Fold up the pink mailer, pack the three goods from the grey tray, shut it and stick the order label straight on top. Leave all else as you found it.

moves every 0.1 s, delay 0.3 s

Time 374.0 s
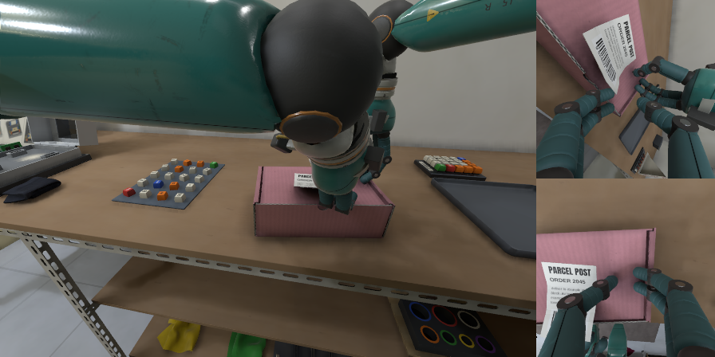C528 R543544342499600504600501498020t500481646i512518647m488518647e589476282 L531537322542563565536422552030t500524646i512477647m488477647e433494282 E500528

L494502506500494499500
L492501505502491499500
L491502504502489499500
L492501505502489499500
L492501505503489499500
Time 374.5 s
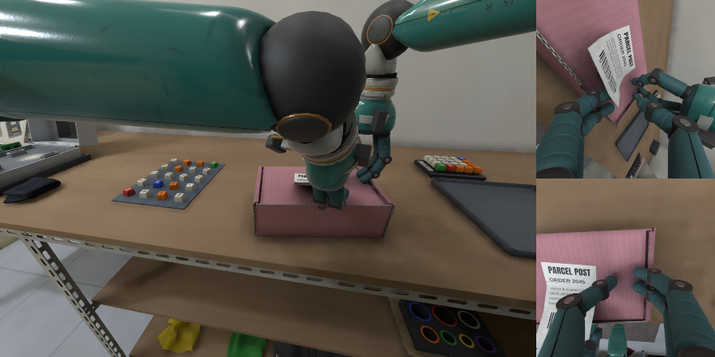C528 R543544342499600504600501498020t500480645i512518647m488517647e589476281 L529538326539563567532422554030t500524646i512477647m488477647e432494282 E500528

L491501504503489499500
Rt500497502m500501500 L491502504502489499500
L492501505502490499500
L495501503501493499500
hold
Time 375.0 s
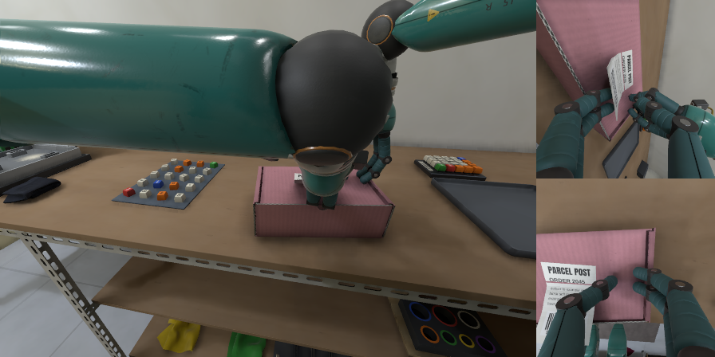C528 R543544342499600504600501498020t500480645i512518647m488517647e589476281 L523538328526558577519419555030t500524646i512477647m488477647e435498281 E500528

Rt500497501
hold
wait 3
L500502500t500495500i500506500m500506500
L500503500
L500504499t500495500i500506500m500506500
